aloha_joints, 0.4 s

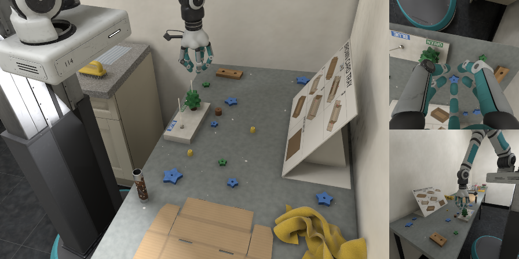R joints -62 42 115 -1 23 7, 274 406 961, 0 -1 -100, 56 83 -1, 35, tips 0 -26 146, 24 -8 146, 15 21 146, -15 21 146, -24 -8 146. Torso joints 867. Base. Camera 818 -552 1568, -40 66 -64, 88 46 -7
[-1.087, 0.733, 2.009, -0.013, 0.403, 0.118, 0.22, 0.000, -0.026, 0.146, 0.024, -0.008, 0.146, 0.015, 0.021, 0.146, -0.015, 0.021, 0.146, -0.024, -0.008, 0.146, 0.867, 0.000, 0.000, 0.000]

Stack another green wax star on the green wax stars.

[-1.185, 0.974, 1.732, 0.001, 0.435, 0.290, 0.22, 0.000, -0.026, 0.146, 0.024, -0.008, 0.146, 0.016, 0.021, 0.146, -0.015, 0.021, 0.146, -0.023, -0.007, 0.146, 0.868, 0.000, 0.000, 0.000]
